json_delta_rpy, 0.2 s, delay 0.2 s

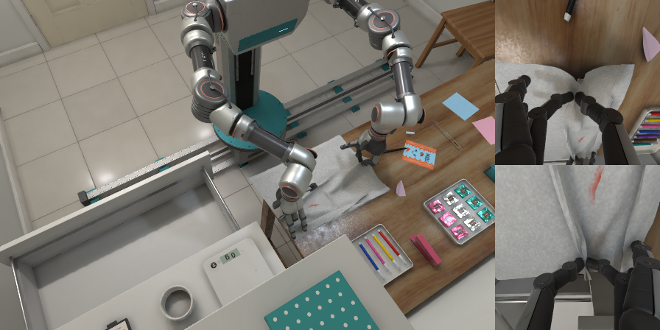R 740 -284 768, -3 0 -100, 100 2 -3, 0, tips 0 2 141, 23 85 142, 0 19 143, -23 88 141. L 730 41 812, 9 -7 -99, 100 1 9, 0, tips 0 4 145, 23 -78 145, 0 -13 146, -23 -87 141. Base. Camera 1056 -612 1857, -43 24 -87, 48 88 1

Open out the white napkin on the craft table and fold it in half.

{"right": {"position": {"x": -4.8, "y": 3.3, "z": 17.9}, "rotation": {"roll": 0.0, "pitch": -2.0, "yaw": 0.0}, "index": {"index_x": 0.0, "index_y": -0.2, "index_z": -0.1}}}
